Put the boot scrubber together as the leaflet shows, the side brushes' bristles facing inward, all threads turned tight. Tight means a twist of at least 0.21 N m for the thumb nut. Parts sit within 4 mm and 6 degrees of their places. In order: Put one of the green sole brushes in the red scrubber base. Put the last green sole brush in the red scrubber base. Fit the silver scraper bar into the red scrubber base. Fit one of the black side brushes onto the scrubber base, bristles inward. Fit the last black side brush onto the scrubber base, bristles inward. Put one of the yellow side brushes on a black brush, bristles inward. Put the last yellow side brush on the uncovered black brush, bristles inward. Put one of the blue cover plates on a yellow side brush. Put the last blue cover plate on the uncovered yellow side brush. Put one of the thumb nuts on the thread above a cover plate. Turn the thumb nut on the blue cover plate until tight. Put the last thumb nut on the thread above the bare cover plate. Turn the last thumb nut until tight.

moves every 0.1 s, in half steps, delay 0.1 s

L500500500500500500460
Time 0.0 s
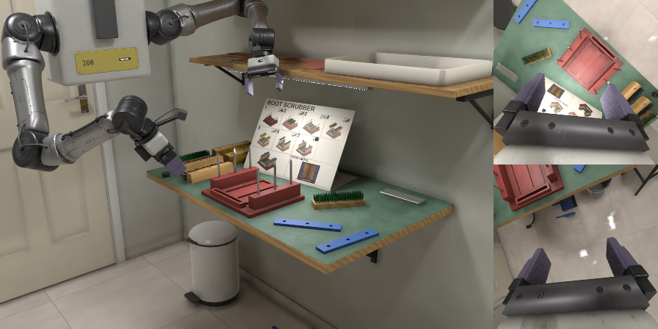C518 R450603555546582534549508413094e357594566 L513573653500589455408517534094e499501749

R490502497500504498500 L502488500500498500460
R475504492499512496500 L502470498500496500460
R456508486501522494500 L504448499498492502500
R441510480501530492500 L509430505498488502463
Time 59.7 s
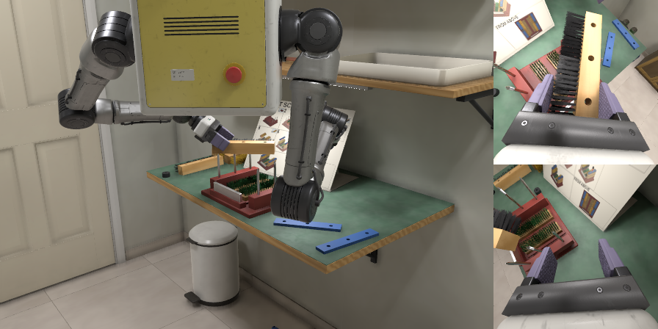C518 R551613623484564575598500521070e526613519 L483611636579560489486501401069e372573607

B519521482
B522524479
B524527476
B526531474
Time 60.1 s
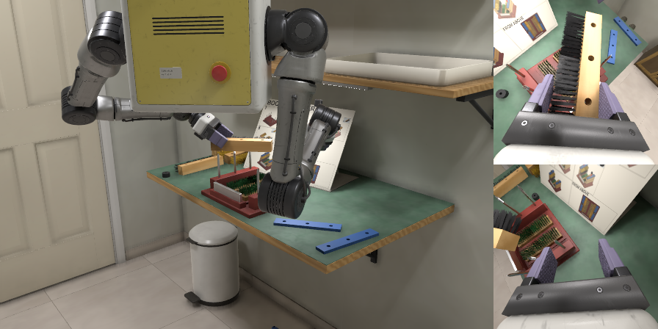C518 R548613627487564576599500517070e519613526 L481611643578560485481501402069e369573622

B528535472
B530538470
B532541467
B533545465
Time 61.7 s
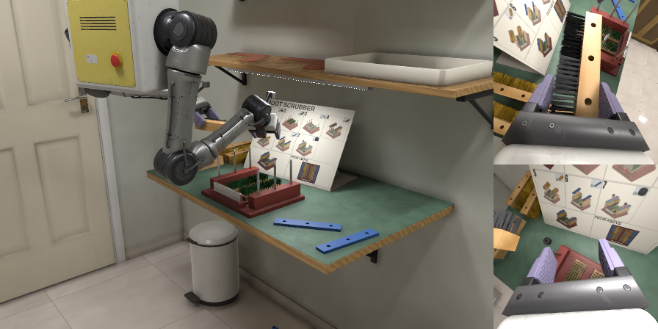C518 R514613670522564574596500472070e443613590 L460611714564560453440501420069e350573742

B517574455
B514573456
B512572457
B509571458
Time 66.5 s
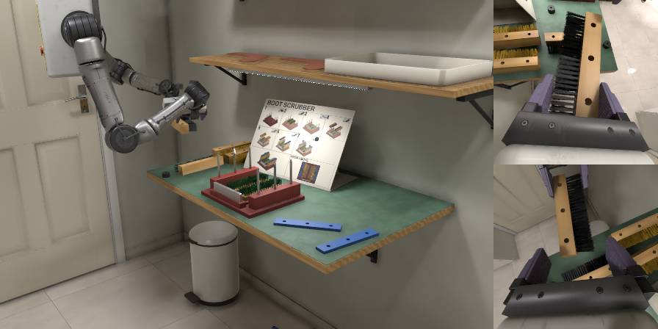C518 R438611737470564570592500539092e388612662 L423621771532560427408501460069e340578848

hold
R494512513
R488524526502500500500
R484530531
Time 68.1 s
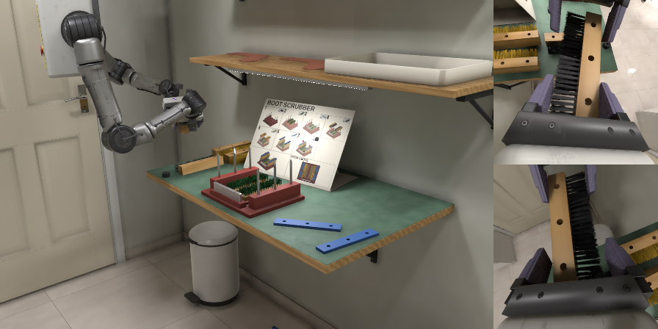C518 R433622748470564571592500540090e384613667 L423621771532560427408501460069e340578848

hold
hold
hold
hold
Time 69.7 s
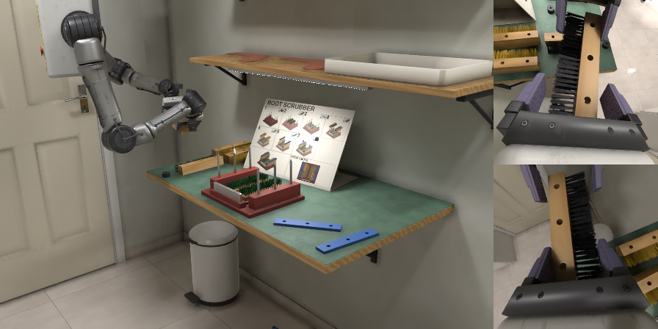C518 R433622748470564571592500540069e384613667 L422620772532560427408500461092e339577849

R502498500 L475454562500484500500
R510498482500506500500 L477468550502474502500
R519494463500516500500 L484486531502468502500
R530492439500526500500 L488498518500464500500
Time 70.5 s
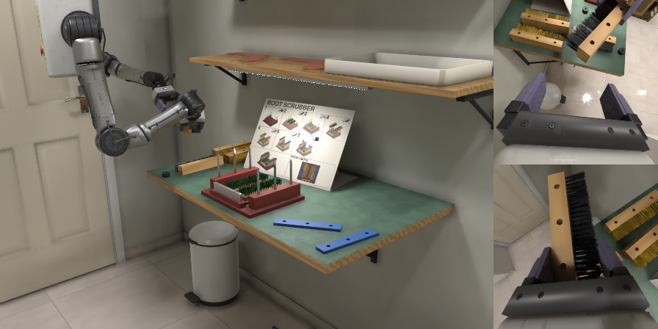C518 R441620732487564575598500518069e379613658 L415611788556562445430500429092e321569857

R544490411500536500500 L478500531502462500500
R544490411500536500500 L471502538500462500500
R544488411500536500500 L466502543500462502500e438502491
R544488413500536500500 L459502550500462502500e434494493
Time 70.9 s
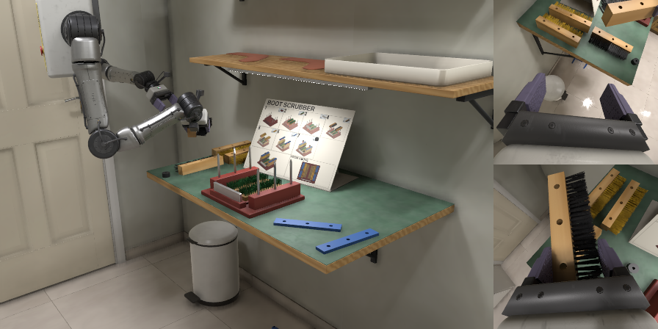C518 R449618716505564577600500494069e374613650 L411611793567562460449501414092e309573854

R544488413502536500500 L455502555500462500500e427498486
R544490411500536500500 L450506560500462502500e416504476
R543490409500538500500 L446506562500462502500e410508464
R546492411500538500500 L448506560502464502500e410516450
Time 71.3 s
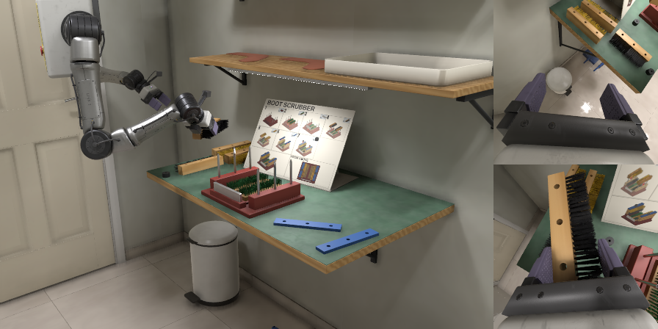C518 R460615694527564572594500465069e372612645 L400612806575563483478500402092e293572851

R544496411500536500500 L450506558502466502500e414528436
R543498409500536500500 L460506546500474502500e430528437
R543500407500536500500 L472506532500482500500e453522452
R542500413500536498500 L486502518500490500500e476514473
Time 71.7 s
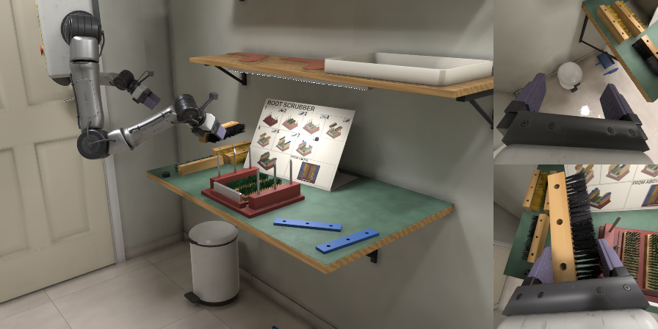C518 R469614675545564562581500441069e371611643 L389613818576564501501500400092e276576840

R537502422500532500500 Le492508489
R530502439500524500500
R522502458500516500500
R511500478500510498500
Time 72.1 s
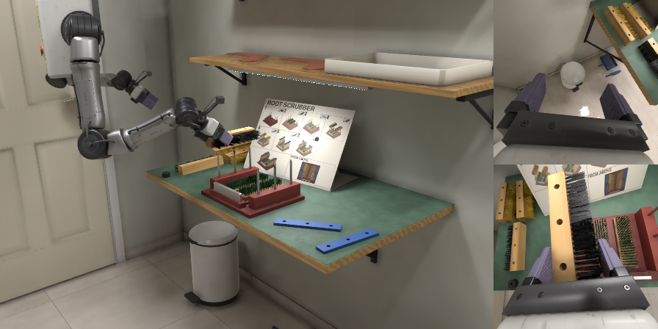C518 R477614659558565550565500424069e373611642 L388613820576564504506500400092e273577837

hold
hold
hold
R502510502502500500500
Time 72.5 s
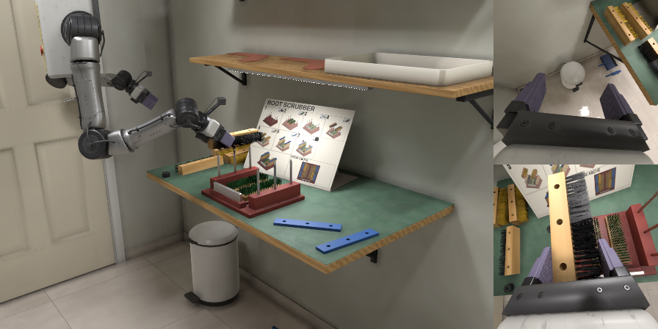C518 R478614656560564547562500421069e374611642 L388613820576564504506500400092e273577836

R501520504
R501526504
R500524502
R500522500
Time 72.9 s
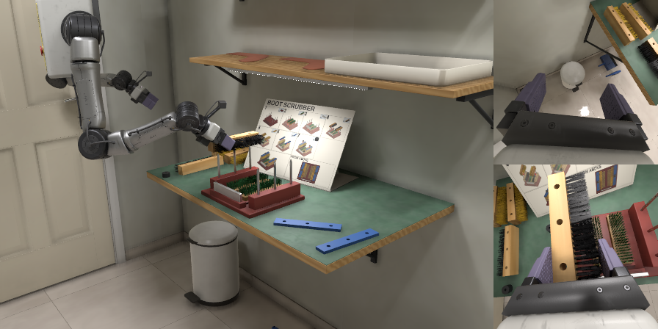C518 R479618656560564548562500421069e373611643 L388613820576564504506500400092e273577836

R500524500
R500532500
R500542500
R500554500
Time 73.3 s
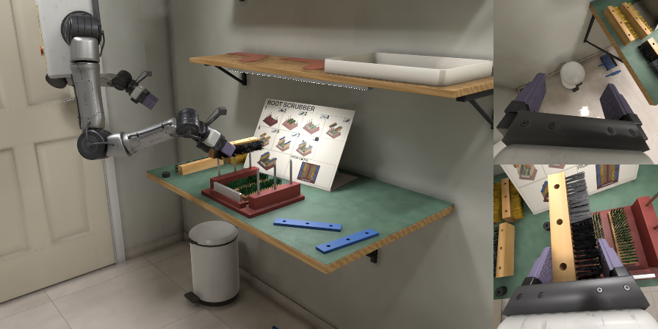C518 R479624656560564548562500421069e372612644 L388613820576564504506500400092e273577836

R500560500502500500500
R500558500
R500552500
R500540500
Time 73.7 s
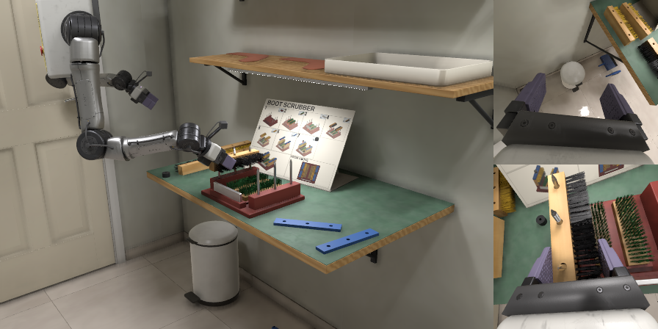C518 R479634656560564548562501422069e370612646 L388613820576564504506500400092e273577836

R500526500
R500514500
hold
hold
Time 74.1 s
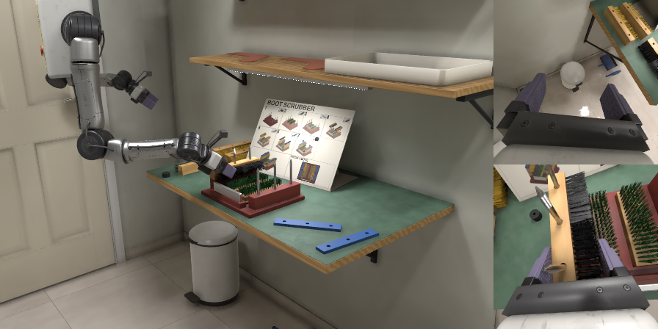C518 R479642657560564548562501422069e370613648 L388613820576564504506500400092e273577836

R500500500
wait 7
R500500500500500500518 L502500502
hold
hold
hold
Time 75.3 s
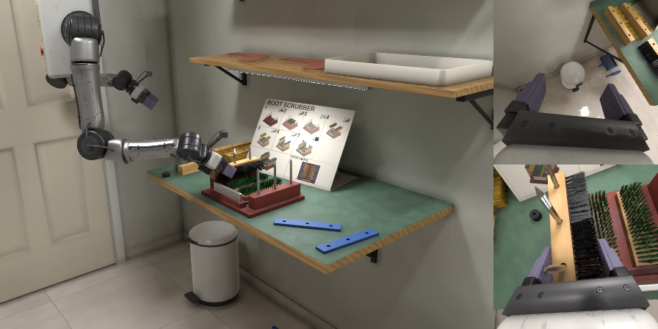C518 R479642657560564548562501422069e370613648 L388613820576564504506500400092e273578837

hold
hold
hold
R493488495 L511500505e509512495
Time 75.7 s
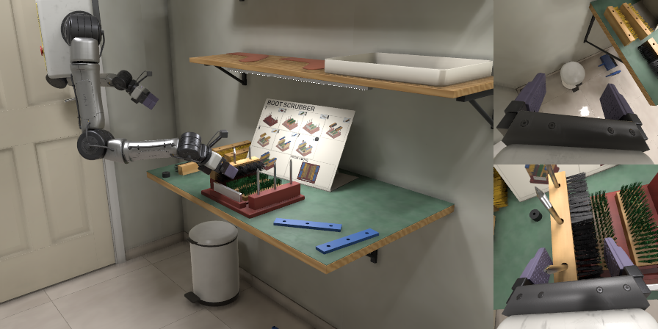C518 R479642657560564548562501422087e370613648 L388613820576564504506500400092e273578837

R484470488500500500504 L530500512e525530488
R465450481 L543500516e535532493
R447436481 L543500516e539522503
R423446501498498500500 L528500514e529512506
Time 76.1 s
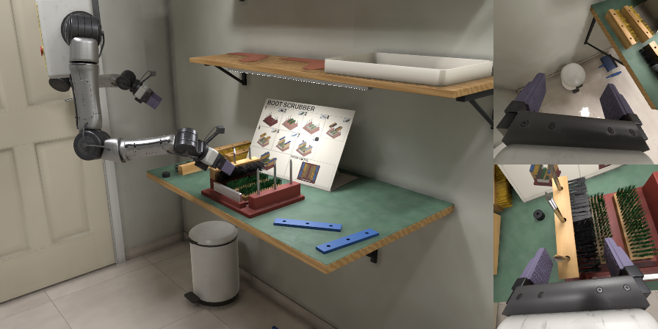C518 R476638655560564548562501421087e367612645 L392613822576564504506500400092e278582835

R407468526498496500500 L511500506e512504502
R406490550498496500500 Le502500500
R415504571498496500500
R432514587498496500500
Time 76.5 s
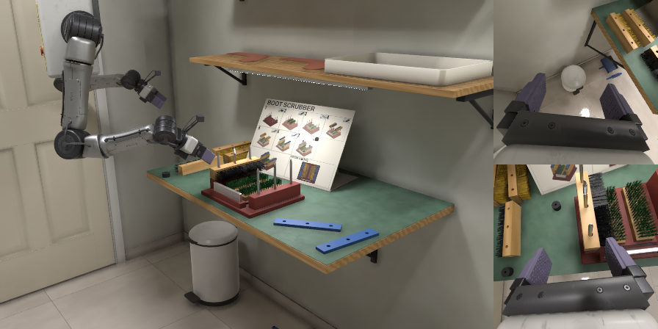C518 R457628658559565548563499423091e350611647 L397613824576565504505500400092e281583836

R445520595498496498500
R452524600498496498500
R456526601496496501500
R460526603496496501500e458488563
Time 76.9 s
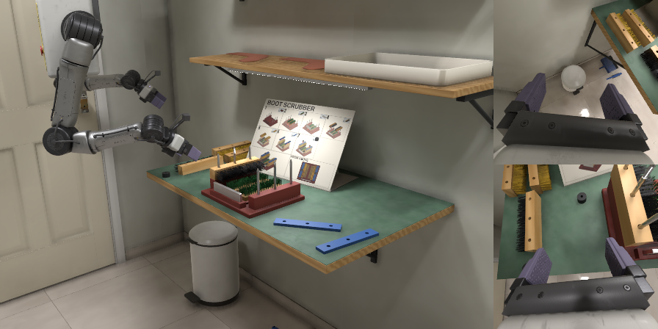C518 R444632677559565548565497424091e336610660 L397613824576564504506500400092e281583836

R460526603498496500500e461486536
R459526597498496500500e466486513
R463526592498496500500e475490494
R469522577498496500500e486494484
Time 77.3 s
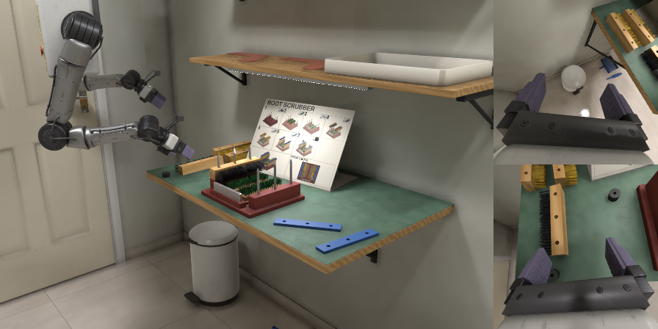C518 R435638699557567548567496426091e327608670 L397613824576565504506500400092e281583836

R476516556e493498483
R486508532e498500488
Re501500494
R500500502
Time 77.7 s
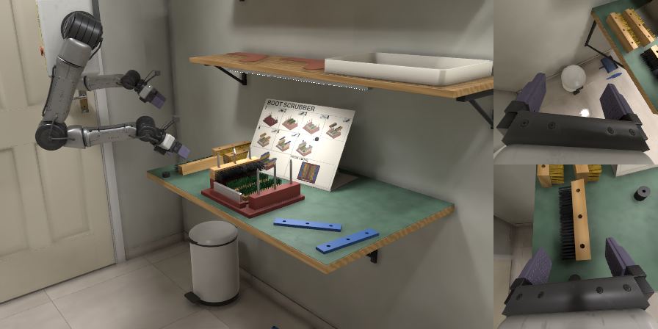C518 R430641711556567548568495427091e325607667 L397613824576564504506500400092e281584836

hold
hold
hold
R507514505498502498500
R512530512
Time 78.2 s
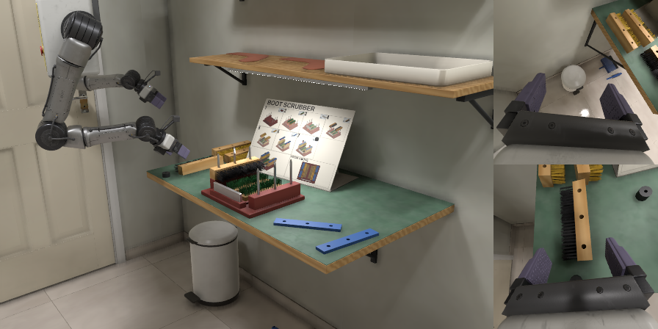C518 R430641712556567548568495427091e325607667 L397613824576564504506500400092e281583836

R517542518497504496500
R521548517497506496500e520508511
R518546516495506497500e521510507
R516538514
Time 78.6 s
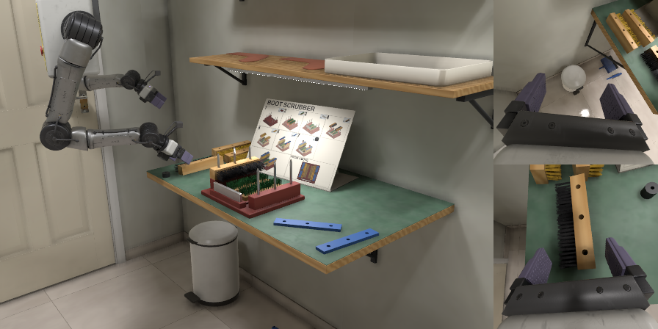C518 R433648715559567546567492426091e328608670 L397613824576564504506500400092e281583836

R512530512498502498500
R509522509e512504502
R505512505500502498500e508502497
R500504500e502500498
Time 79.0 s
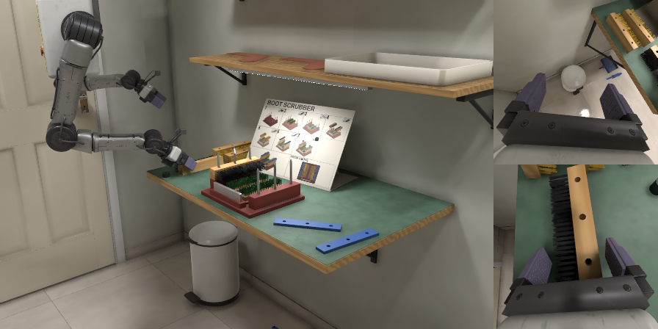C518 R436656718561567543564490424091e332609672 L397613824576564504506500400092e281584836

hold
R500500500500500502466
hold
hold
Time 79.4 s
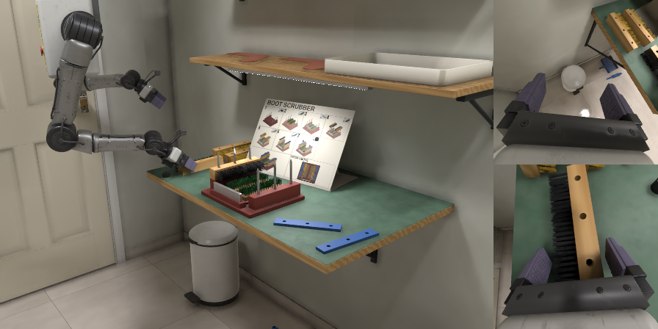C518 R436657718561567543564490424091e332609672 L397613824576564504506500400092e281583836

hold
hold
hold
hold
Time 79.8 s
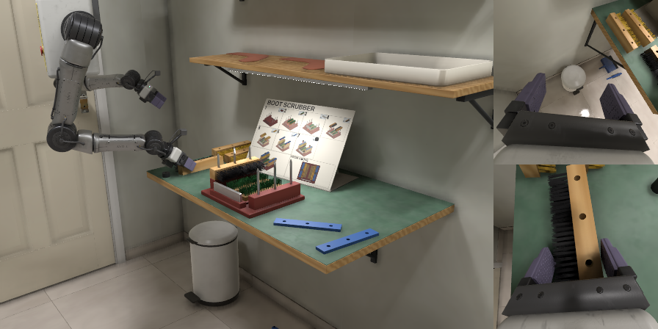C518 R436657718561567543564490424072e332610672 L397613824576564504506500400092e281583836

hold
R500496500
R500476500
R502450498
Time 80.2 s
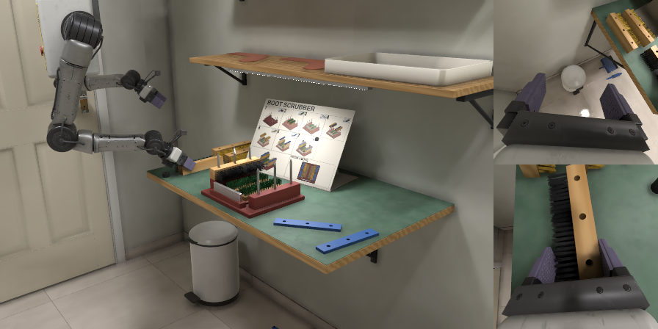C518 R436657718561567543564490424069e332610672 L397613824576564504506500400092e281584836

R510426486e495498497
R522414469e510504482
R539420446e529510463
R553432430502502500500e547516451
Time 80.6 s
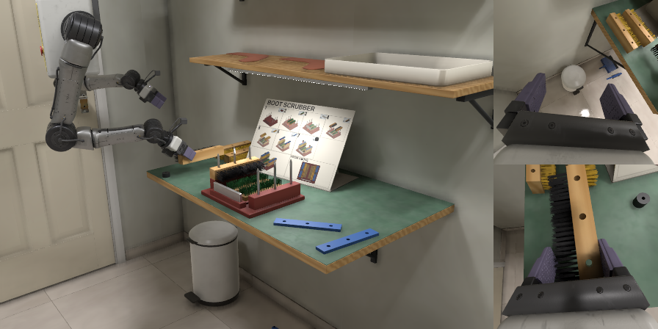C518 R438643715561567542564490424069e332609671 L397613824576564504506500400092e281583836

R557438421e557516443
R557440421502500502500e560512441
R557440421502500502500e564508440
R557442421e566504440
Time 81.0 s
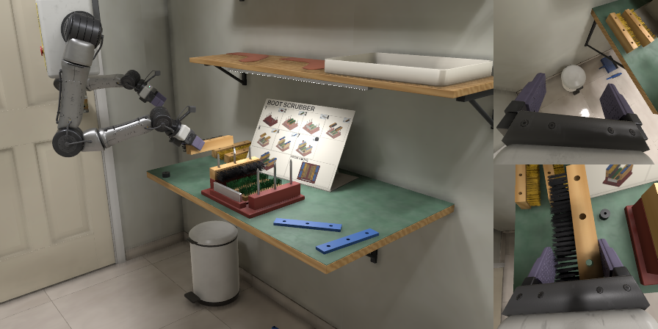C518 R449629699560567543564491424069e344612660 L397613824576564504506500400092e281583836

R557444421502502500500e566500440
R557444419504502499500e568496440
R559450417e568490442
R560456413502500502500e566486442
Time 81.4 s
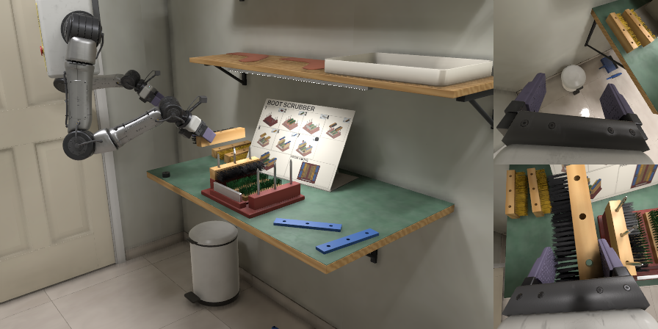C518 R462617682560567544563493423069e358613647 L397613824576564504505500400092e281583836

R562466410502502502500e565480444
R566476410
R566490410502502500500
R566498408
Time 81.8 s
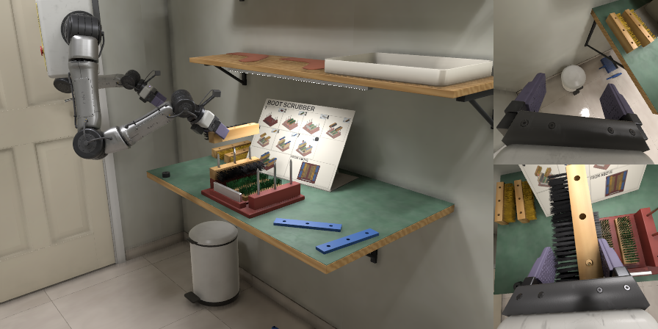C518 R475610664559567544563495423069e372609635 L397613824576564504505500400092e281583836

R566506408502502502500
R564510408502502502500
R564512408
R564512408502500500500
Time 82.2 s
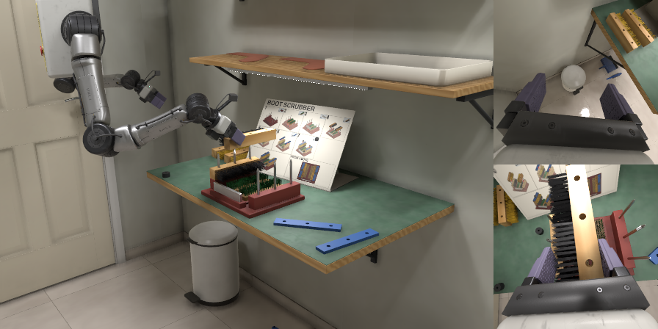C518 R489611644559567545563498422069e384603627 L397613824576564504506500400092e281583836

R562512410502502502500
R557510419502502502500
R545508437
R530506457
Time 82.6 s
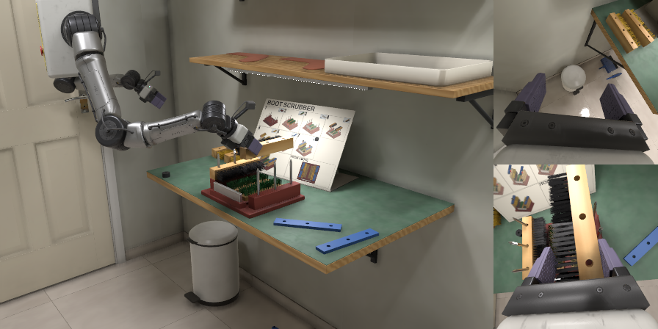C518 R503614626558567546562500422069e397596622 L397613824576564504506500400092e281583836

R515504480
hold
R500500500
hold
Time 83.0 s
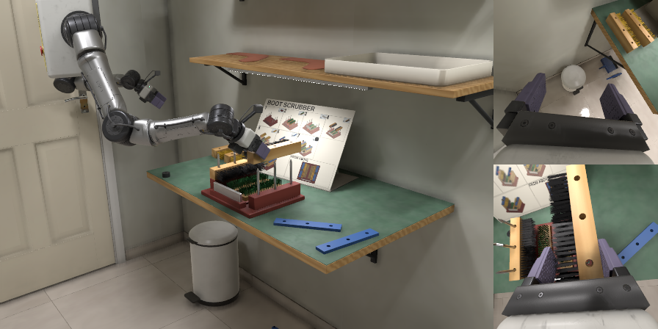C518 R507614620558567546562500422069e402593621 L397613824576564504506500400092e281583836

R500502500
R498510502502500500500
R498520502
R498524502
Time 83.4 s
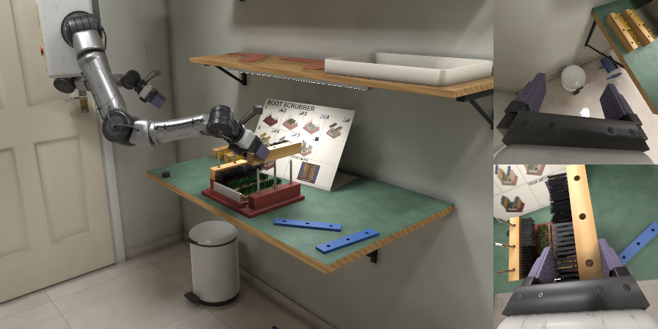C518 R507616620558567546562500422069e402593621 L397613824576564504506500400092e281583836

R500524502
R500522500
R500524498
R500532498
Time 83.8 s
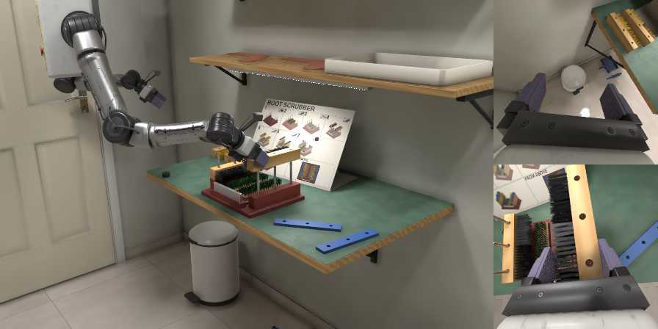C518 R507621620558567546562500422069e401594622 L397613824576564504506500400092e281583836

R500542500
R500554502
R500560500
R500558500
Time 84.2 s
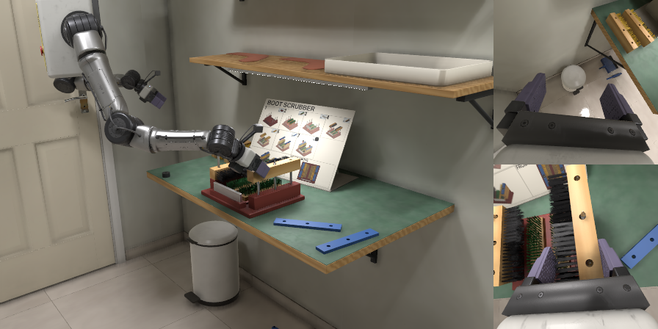C518 R506631620558567546562500422069e402595625 L397613824576564504506500400092e281583836

R500550500
R500540500
R500528500
R502514500
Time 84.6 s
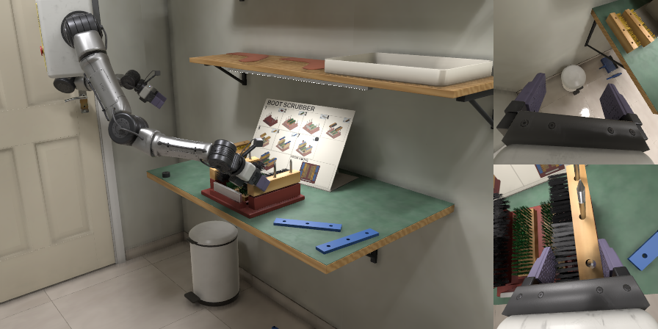C518 R506642620558567546562500422069e404596627 L397613824576564504506500400092e281583836

hold
hold
hold
R500500500
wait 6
L502500502
R500500500500500500518
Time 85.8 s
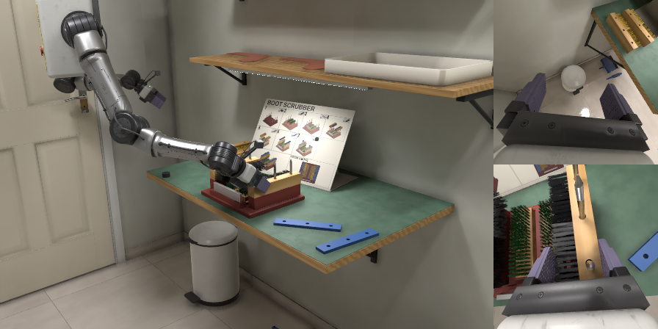C518 R507642620558567546562500422069e405595628 L397613824576564504506500400092e281583836

hold
hold
hold
hold
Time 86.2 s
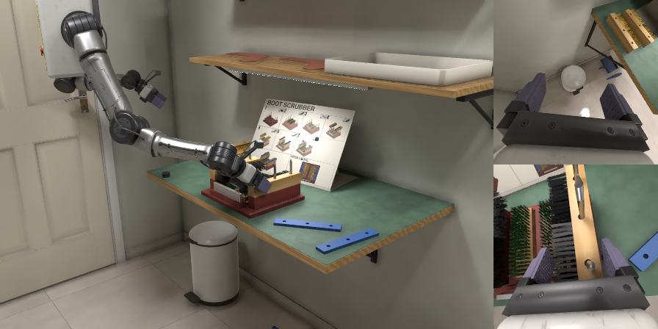C518 R507642620558567546562500422084e405595628 L397613824576564504506500400092e281583836

hold
R498496498
R489482494
R478462485500500500504
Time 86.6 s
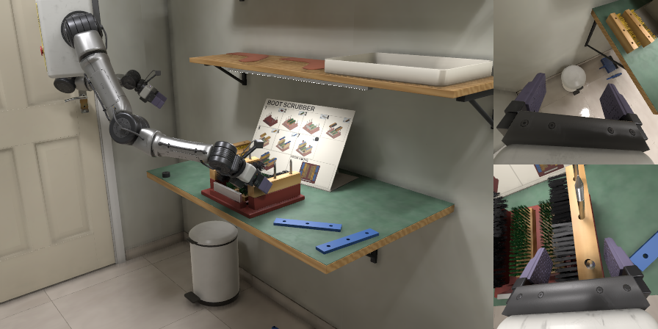C518 R506642620558567546562500422087e405596628 L397613824576564504506500400092e281583836

R465438479
R457422484
R452416505502500500500
R452422531
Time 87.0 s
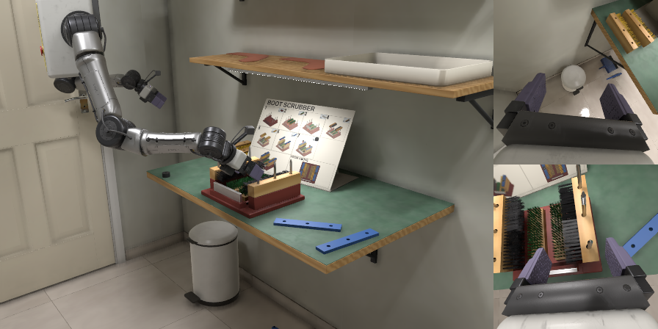C518 R499628617558567546562500421091e396597623 L397613824576564504505500400092e281583836

R459438565504498499500
R469456591506498499500
R479470606506498497500
R483478607506498497500
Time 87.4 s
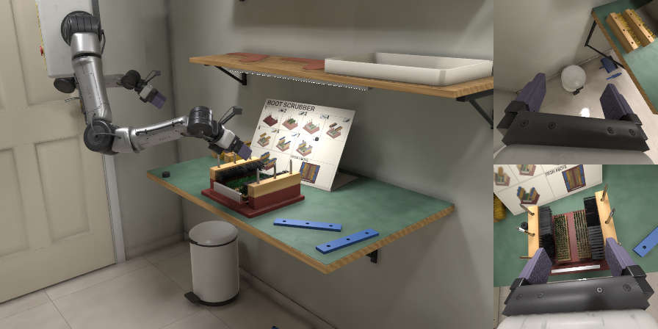C518 R491616631558565548562502422091e386601623 L397613824576564504506500400092e281584836

R483480606
R485478605504498499500
R485478607506496499500
R485480607
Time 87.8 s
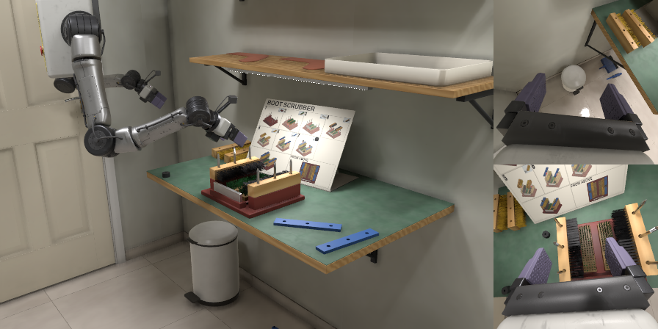C518 R487612651559564550563503422091e382606632 L397613824576564504506500400092e281584836

R485486607504498497500
R485492607504498497500e493518551
R487506607504498499500e494516555
R489518605e493516562
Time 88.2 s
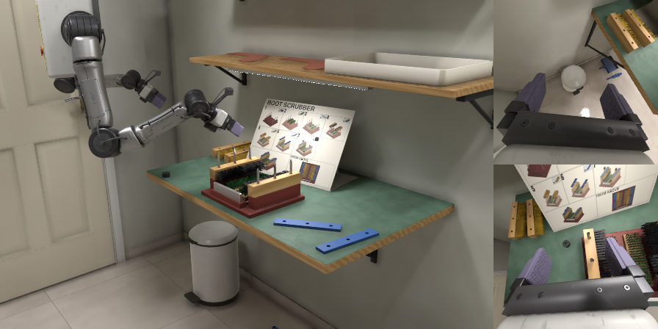C518 R483609676558561553564504424091e381610643 L397613824576564505506500400092e281584836

R492532602e489516564
R494542598
R495550594
R497554593
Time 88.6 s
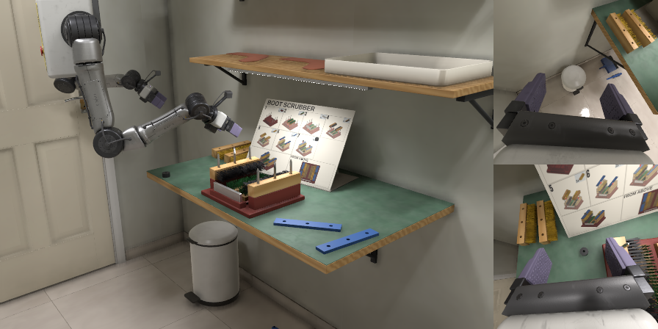C518 R482616698558561554565505424091e379613657 L397613824576564504506500400092e281584836

R497556593
R497556591
R495556592502500500500e492498556
R495554590e496496553
